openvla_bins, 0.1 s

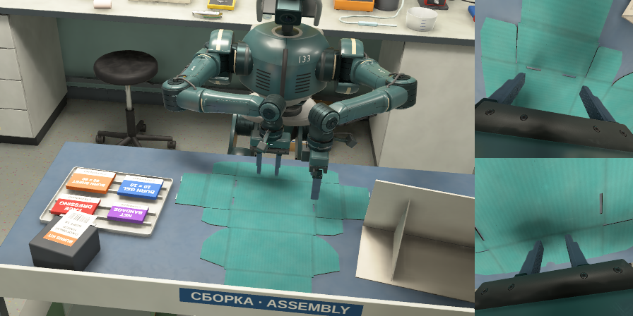R 89 34 1668, -3 82 58, -99 -8 6, 40. L 213 69 1571, -3 83 56, -10 56 -82, 100. Base. Camera 1013, 3 -82 -57

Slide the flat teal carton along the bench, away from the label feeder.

128 133 132 128 128 128 94 128 128 128 128 128 128 232 128 128 128
